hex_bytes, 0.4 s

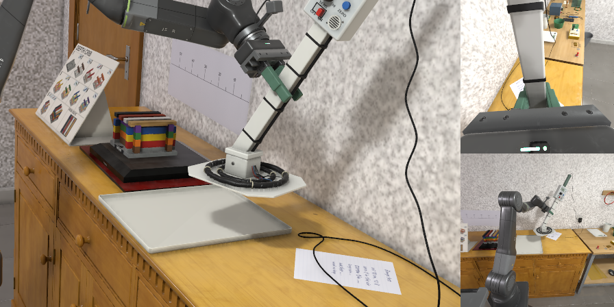R 137 206 1184, 59 64 -49, -63 -1 -78, 28. Base. Camera 559, 3 27 96, 99 -10 0

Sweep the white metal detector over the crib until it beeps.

5404E84399337F770DFFF800800800
